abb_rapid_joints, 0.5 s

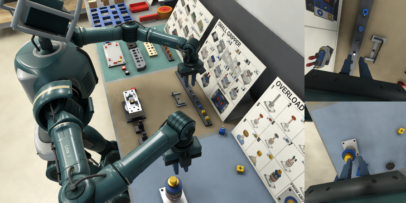R joints 118 87 -110 112 -86 97 -66, 361 -432 175, 0 0 -100, 100 1 0, 20. L joints 81 10 -85 54 -99 88 -45, 581 66 63, -1 0 -100, -100 -2 1, 22. Torso joints 412. Base. Camera 200 -889 938, 14 71 -69, 96 -26 -7
T_ROB_R: MoveAbsJ [118.0,87.4,-110.2,111.9,-85.8,96.8,-65.8], vmax, fine, tool0;
T_ROB_R: g_MoveTo 20.5;
T_ROB_L: MoveAbsJ [80.8,9.6,-85.3,54.0,-98.7,87.7,-44.7], vmax, fine, tool0;
T_ROB_L: g_MoveTo 22.5;
Set_torso [411.5];
Set_base [0.0,0.0,0.0];

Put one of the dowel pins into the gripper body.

T_ROB_L: MoveAbsJ [79.1,9.1,-86.1,52.8,-99.6,85.6,-45.3], vmax, fine, tool0;
